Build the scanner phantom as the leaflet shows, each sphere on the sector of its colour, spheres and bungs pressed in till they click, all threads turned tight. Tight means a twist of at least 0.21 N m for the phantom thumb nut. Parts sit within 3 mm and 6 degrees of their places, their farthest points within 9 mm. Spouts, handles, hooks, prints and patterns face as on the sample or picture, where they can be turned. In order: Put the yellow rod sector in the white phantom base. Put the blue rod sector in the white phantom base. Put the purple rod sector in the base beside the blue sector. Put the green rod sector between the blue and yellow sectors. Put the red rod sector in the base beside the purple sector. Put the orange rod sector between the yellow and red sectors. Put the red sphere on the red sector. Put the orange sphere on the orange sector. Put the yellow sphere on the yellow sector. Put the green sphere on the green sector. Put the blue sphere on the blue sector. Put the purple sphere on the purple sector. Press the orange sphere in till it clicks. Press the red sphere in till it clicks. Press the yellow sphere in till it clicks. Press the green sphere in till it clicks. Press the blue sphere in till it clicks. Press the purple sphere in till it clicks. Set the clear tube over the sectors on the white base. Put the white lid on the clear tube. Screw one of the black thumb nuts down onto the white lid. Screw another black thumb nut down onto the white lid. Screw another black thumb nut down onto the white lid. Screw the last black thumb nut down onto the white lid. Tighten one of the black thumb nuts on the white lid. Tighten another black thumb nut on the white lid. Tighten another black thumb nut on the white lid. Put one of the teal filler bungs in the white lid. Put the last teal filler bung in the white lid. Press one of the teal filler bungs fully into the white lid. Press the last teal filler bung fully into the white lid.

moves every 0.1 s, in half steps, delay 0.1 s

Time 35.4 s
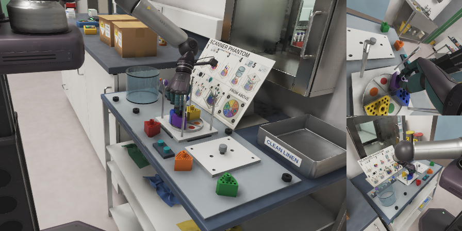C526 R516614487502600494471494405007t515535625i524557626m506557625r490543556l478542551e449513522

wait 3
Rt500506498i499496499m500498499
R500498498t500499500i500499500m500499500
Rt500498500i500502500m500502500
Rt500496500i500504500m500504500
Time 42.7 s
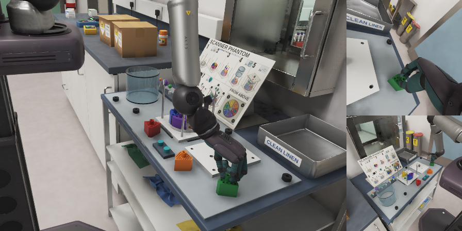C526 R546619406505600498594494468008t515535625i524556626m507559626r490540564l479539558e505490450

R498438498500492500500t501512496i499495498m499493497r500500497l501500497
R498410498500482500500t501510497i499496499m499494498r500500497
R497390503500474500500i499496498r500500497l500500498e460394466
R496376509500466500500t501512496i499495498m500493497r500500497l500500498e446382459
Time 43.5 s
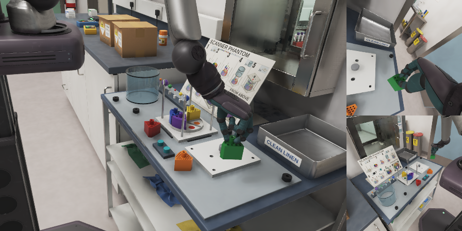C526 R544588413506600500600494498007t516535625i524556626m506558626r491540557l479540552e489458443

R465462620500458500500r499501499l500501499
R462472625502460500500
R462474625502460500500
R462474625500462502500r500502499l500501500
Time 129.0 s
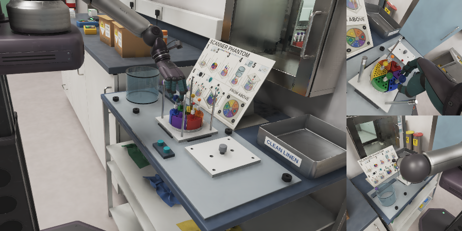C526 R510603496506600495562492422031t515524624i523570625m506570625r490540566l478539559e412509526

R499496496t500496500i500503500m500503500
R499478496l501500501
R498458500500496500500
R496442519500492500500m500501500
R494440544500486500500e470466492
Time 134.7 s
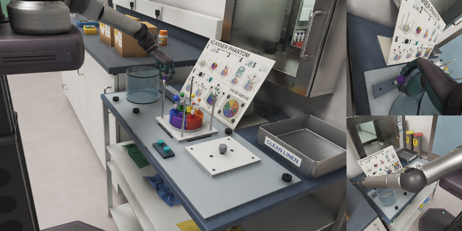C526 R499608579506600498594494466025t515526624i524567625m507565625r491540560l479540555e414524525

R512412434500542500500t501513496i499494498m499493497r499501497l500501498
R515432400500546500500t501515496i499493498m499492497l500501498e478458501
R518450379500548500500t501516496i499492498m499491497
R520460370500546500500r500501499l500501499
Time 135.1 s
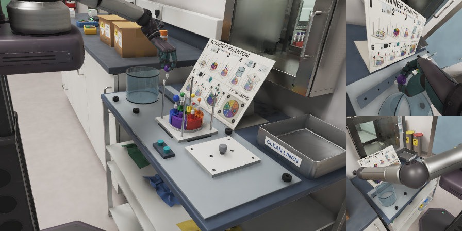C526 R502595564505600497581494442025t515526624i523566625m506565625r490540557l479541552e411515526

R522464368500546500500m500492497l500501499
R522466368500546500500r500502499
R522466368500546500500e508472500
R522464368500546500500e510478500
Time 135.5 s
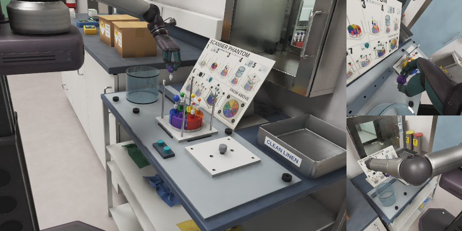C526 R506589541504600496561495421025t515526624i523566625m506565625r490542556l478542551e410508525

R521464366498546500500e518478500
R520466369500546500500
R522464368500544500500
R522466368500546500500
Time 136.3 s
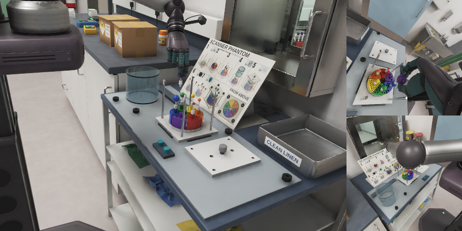C526 R515581495501600494506494400025t515526624i523566625m506565625r490542556l478542551e426502526

R509578439500548500500
R503580467500536498500
R499566486500526500500
R499544494500516500500t500516496
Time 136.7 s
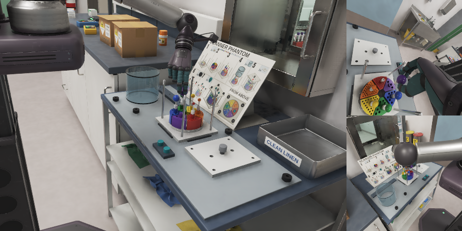C526 R516594487500600494481494402025t515526624i523566625m506565625r490542556l478542551e437510525

hold
hold
hold
hold
hold
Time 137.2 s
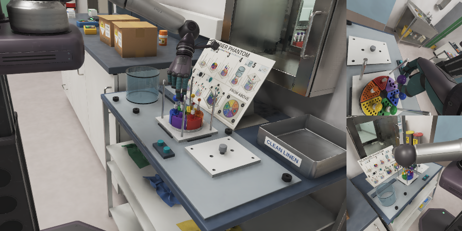C526 R516597487499600494478494403025t515526624i523566625m506565625r490542556l478542551e439512524

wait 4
R498508498502500500500
R498516498
R497522497
R500520498
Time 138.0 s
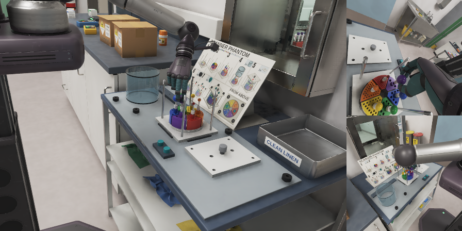C526 R516600487499600495478495403025t515526624i523566625m506565625r490542556l478542551e439513524

R500518498
R500516498e502516500
Re500516500
hold
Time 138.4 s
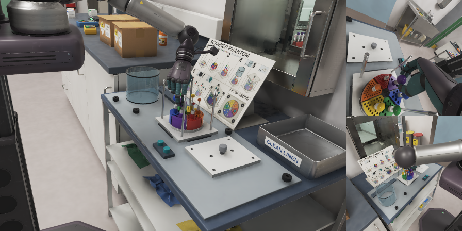C526 R516602487500600495478495403025t514526624i523566625m506565625r490542556l478542551e440515524

R497502497502500500500
hold
hold
Rt501512497i499495499m500494498
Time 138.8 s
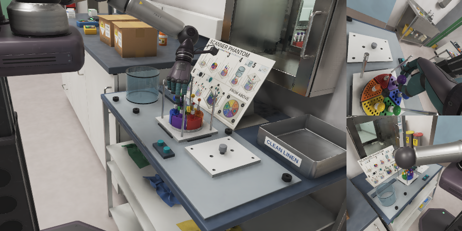C526 R516602487500600495478495403025t514526624i523566625m506565625r490542556l478542551e439515524

R500500498t500504499i500498499m500498499
Rt500499500i500501500m500501500
Rt500497500i500503500m500503500
Rt500495500i500505500m500505500
Rt500495500i500506500m500508500r500500503l500499501
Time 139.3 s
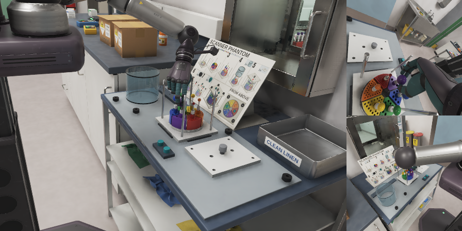C526 R516602487500600495478495403032t514522624i524569625m506568625r490542556l478542551e440515524

Rt501498500i500504500m500505500r500499504l501498505
Rr500498507l500499504
Rr500500504l500499502
R497494497r500500503l500500502
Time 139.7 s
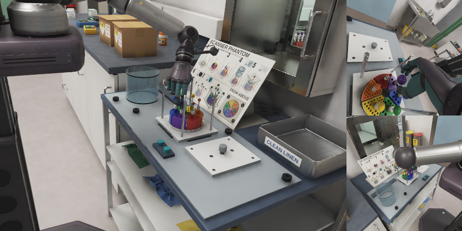C526 R516602487500600495478495403038t515520624i524573625m506573625r490541562l478540555e440515524

R497480497500498500500r500500502
R500464498500494500500
R502450500502482500500r500500502l500500502
R507448503504470499500
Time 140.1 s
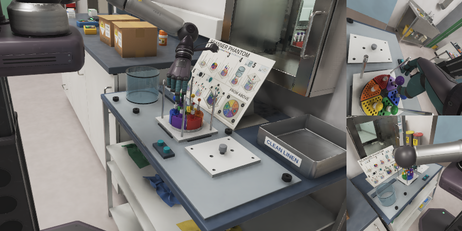C526 R516597487500600496482496402038t515520624i524573625m506573625r490541565l478540557e438512525

R519464512504456501500r500499501
R534486525504448501500r500499501l501500501
R541502530504450501500e492504502
R539508528504456499500e494506501
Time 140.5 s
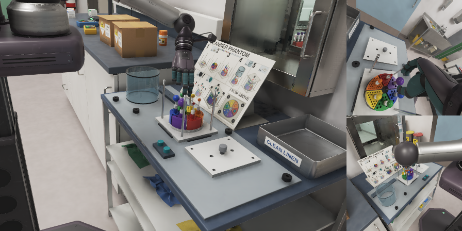C526 R521593491500600498511498401038t515520624i524573625m506573625r490540566l479540559e434508525

R530508522502466500500l500499501
R520506514502476500500
R510502508
R504500501
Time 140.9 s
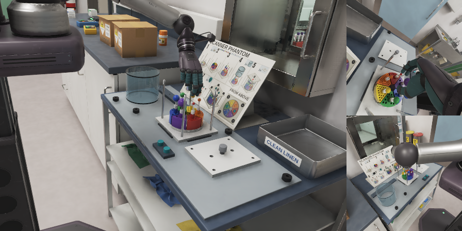C526 R526595495500600500527500404038t515520624i524573625m506573625r490540566l479539560e434508525

hold
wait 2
Rt504502501i500504500m500501500
Rt529516498i501520500m500513503r500499505l500500501
Rt548537486i502541493m500539502r498507532l500500514
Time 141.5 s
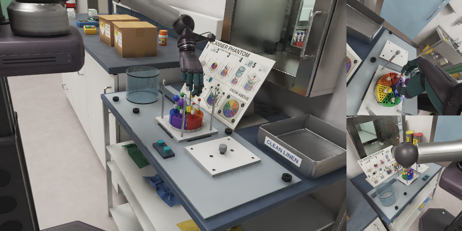C526 R526595495500600500527500404039t519522625i524576625m506574625r490540567l479539560e434508525

Rt545554468i503557478m499557492r494547553l492523540
Rt518561457i502545474m498557478r490592532l483567535
Rt491549463i500522483m498534481r493592496l479578508
Rt484528480i500507494r500550482l488552488
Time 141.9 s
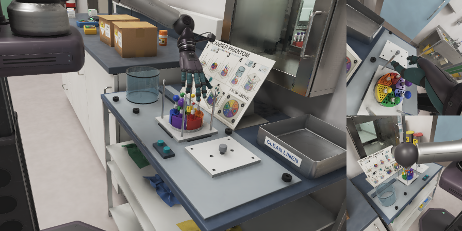C526 R526595495500600500527500404038t571586587i527637604m505640614r482610620l466584605e434508525

Rt489510494i500494505m500501499r502514490l498515492
Rt497496506i498456520m500474515r502492506l500501499
Rt499482516i495414502m501421511r503446517l503477512
Rt491472522i495415457m501400470r506406490l513437504
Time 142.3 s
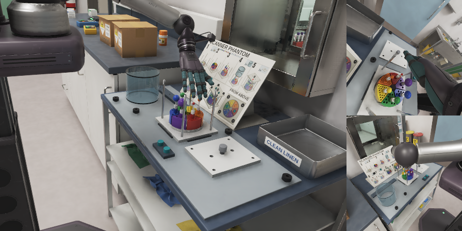C526 R526595495500600500527500404004t556600579i525609620m504628620r483631610l459614594e434508525

Rt478471519i497454443m501429443r507417449l518426471
Rt482480510r503459444l511452451
Rt489491504m500498481l507487462
Rt497496501i500500497m500500493
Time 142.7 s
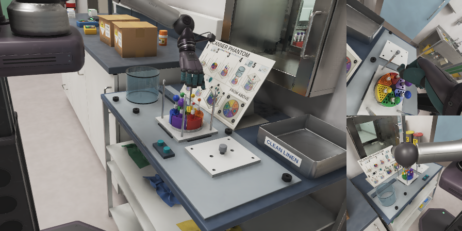C526 R526595495500600500527500404000t537569601i521542565m505539571r490536566l477536563e434508525

Rt499498500m500501495r500501494l501501496
R502502500t499498500m500501496
R507510505r500501497
R517530511
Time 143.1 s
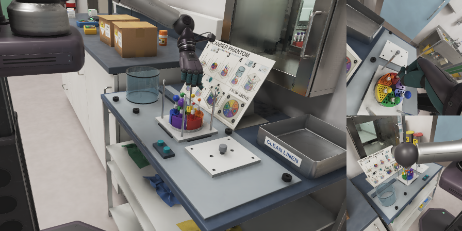C526 R526595495500600500527500404000t535566601i521542563m505540564r490537559l478537555e435508525

R524556517
R526566517
R521560514
R512544508
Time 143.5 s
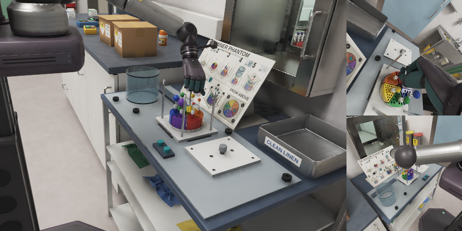C526 R530605498500600499527499404000t535565602i521542563m505540564r490538559l478538555e440516524

R504532501
R500524498
R497522497
R495522497
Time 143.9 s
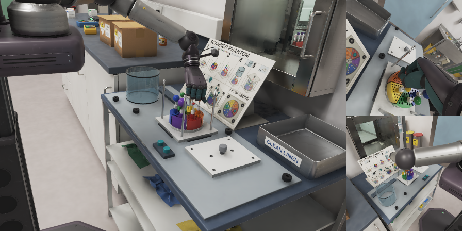C526 R531610499500600499527499404000t535565602i521542563m505540564r490538559l478538555e442519524

R491530496e496524499
R491536496i500500501
R489542498i500500502
R489546498
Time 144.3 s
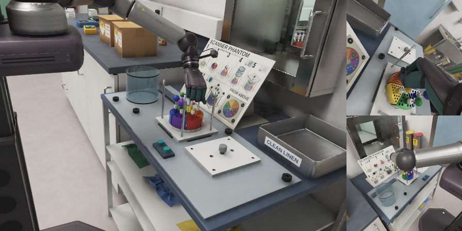C526 R531611498502600499527498404000t535565602i521542561m505540562r490538559l478538555e441521524

R487548499i500500503m500500502
R487550499i500500504m500500503
hold
Ri500500505
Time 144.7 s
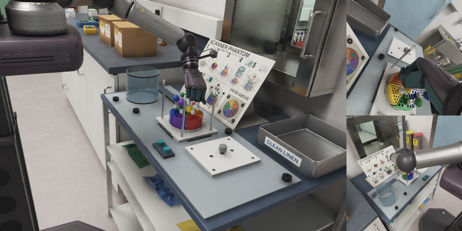C526 R531611498503600498528497404000t535565602i520542561m505540562r490538559l478538555e441521524

Rm500501504
hold
Ri500500506
R490542500m500501504
R492530502i501500507
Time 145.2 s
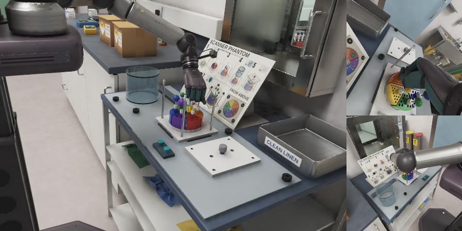C526 R531611498503600498528497404000t535565602i520542562m505540564r490538559l478538555e441521524

R497516503505500505500m500501503
R500500502
R500486498505496503500
R496476491503488503500
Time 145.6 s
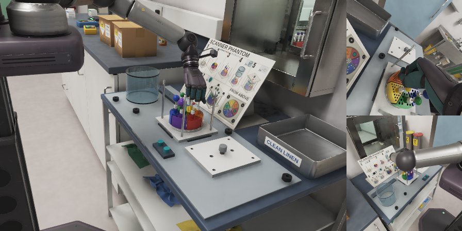C526 R531610499501600499528499404000t535565602i521542567m505541567r490538559l478538555e441519524

R489468478502472502500i500500501m500500499
R480466466502454500500i500501498m500499498
R474470457502438500500m500499498e453438509
R472474449500426500500e467418501
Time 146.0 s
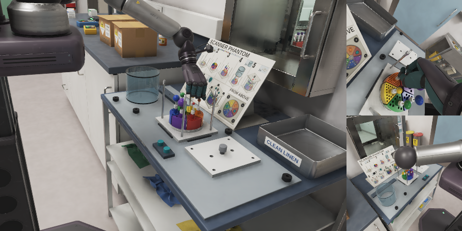C526 R529605494500600501551501414000t535565602i521543566m505540565r490538559l478538555e435510525

R475490452500424500500i500500498m500500499e504404489
R482516463500430498500e544406476
R489530478500444498500e563428472
R496534491500458498500i499499499
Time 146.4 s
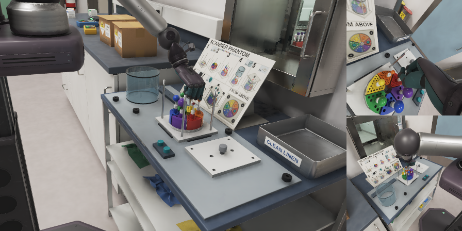C526 R525606487499600500582501443000t535565602i521543565m505540564r490538559l478538555e440494522

R500528498500474498500
R500524498
R498522498
R495522497
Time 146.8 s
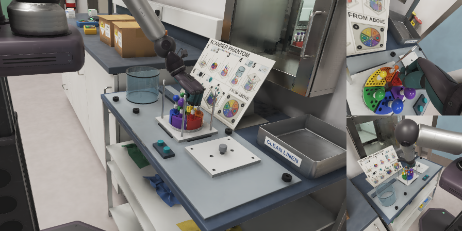C526 R525611487500600500588500453000t535565602i520542564m505540564r490538559l478538555e446492520

R495524495
R492528494
R490534494
R487538495m500500502
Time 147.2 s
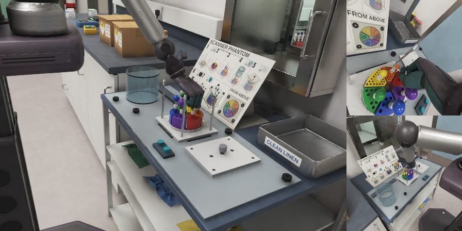C526 R526612487502600500588499453000t535565602i520543561m505540561r490538559l478538555e447493520

R485540495i501499503
R483544496i500500503
Ri500499505
Ri499498505
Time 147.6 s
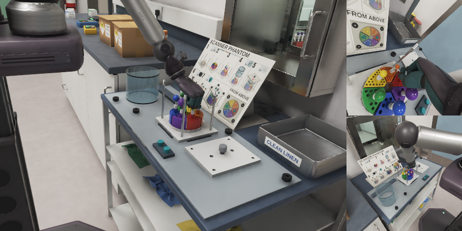C526 R526612487502600501588498453000t535565602i521543559m505541559r490538559l478538555e448494520

Ri499498506m501498506
Ri499498507
Ri499498507m501499506
Ri499498507m501499507
R483536498i499499507
R487524499i499499508m501500508
R492510500
R496494501i500500508m501501508
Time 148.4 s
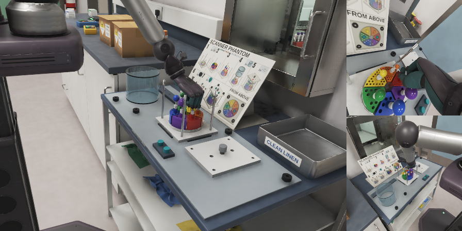C526 R525612487501600500588499453000t535565602i520541563m506539563r490538559l478538555e447493520

R498476500m500501506
R500456500500498502500i500500504
R500444518500496500500i500500501m499500498
R497446550500492500500i500500498m499500495
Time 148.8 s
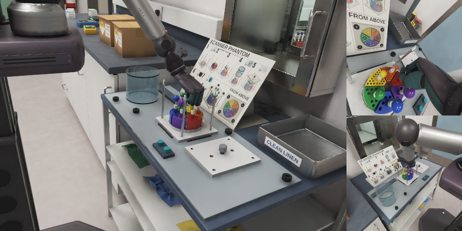C526 R525607488500600500589500454000t535565602i520541569m506540570r490538559l478538555e445488519

R495468579500490500500m500500495
R497498595500488500500i500500498m500500497
R499526578500488500500i500500498
R500540547
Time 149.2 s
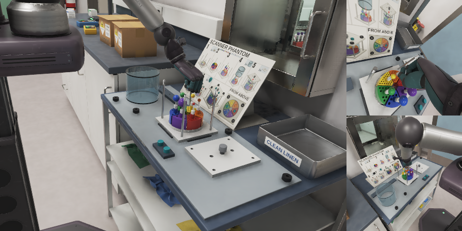C526 R525602502500600500591500459000t535565602i520542567m505540564r490538559l478538555e434492523

R500540516i500500498
R498532502502498500500i500500498
R498526498
R497522497i500500498
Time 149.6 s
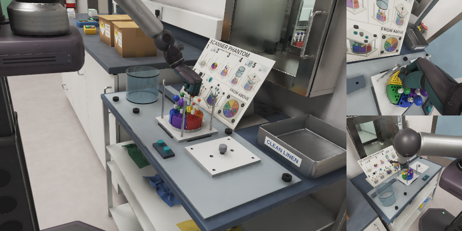C526 R525609506500600500592500462000t535565602i520542565m505540564r490538559l478538555e435497524

R495524495500500500500
R490530494
R490536494
R487540495
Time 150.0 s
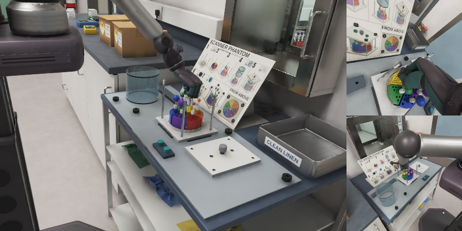C526 R525610505502600500592499462000t535565602i520542562m505540562r490538559l478538555e435498524

R485544495m500500503
R485546495i501499502
R485548495i501499503m500500504
hold
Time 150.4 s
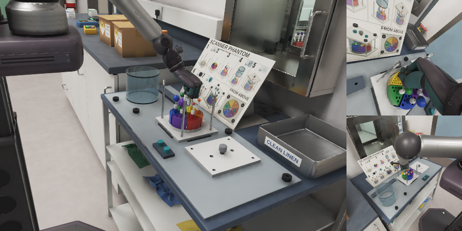C526 R525611505503600501592498462000t535565602i521542561m505540561r490538559l478538555e435499524

Rm500500505
Ri500499504
Rm500500506
hold
R485540497i500499505m500500506
R489528498m500501507
R492514500i500499505m500501507
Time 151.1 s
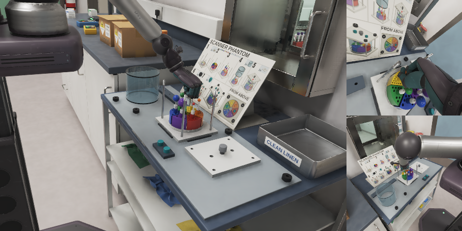C526 R525610505503600500592498462000t535565602i521542562m505540562r490538559l478538555e434499524

R496498501
R498486500501496504500
R496476499500488502500
R488470494500474500500i500500499m500501500
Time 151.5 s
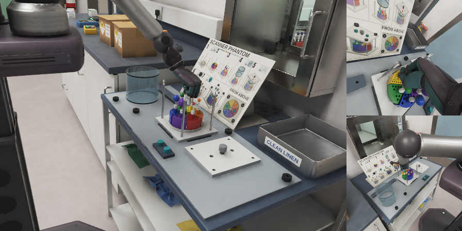C526 R524609506500600500593500463000t535565602i521541566m505540568r490538559l478538555e435495523

R477470489500458500500m500500496
R469472489500442500500i500500498
R465472489500430500500i500500498m500499497
R463474492500422500500
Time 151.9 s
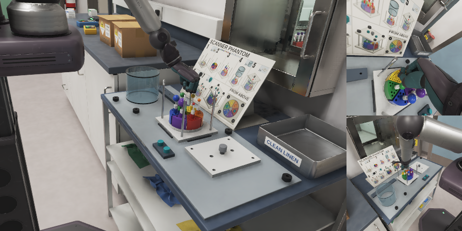C526 R521604504500600499599500490000t535565602i521542565m505541565r490538559l478538555e451475511

R464482494502420502500
R470500496502424502500
R481522498502434502500
R489536498502448502500
